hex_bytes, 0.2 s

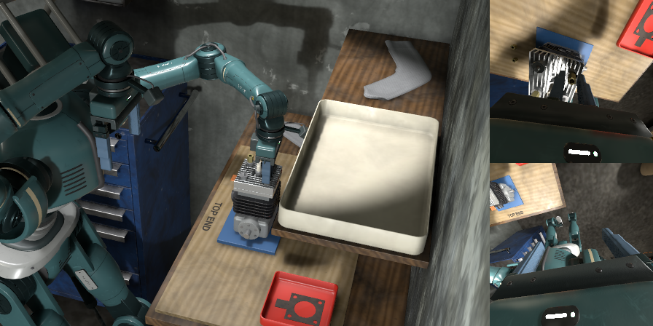R -209 713 1006, 0 100 0, -29 0 -96, 110. L 88 1022 1325, 0 100 0, -23 0 -97, 23. Base. Camera 1240, 2 60 80, 100 -3 0

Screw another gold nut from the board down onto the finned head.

800800800800800800000800800800800800800BE9800800800
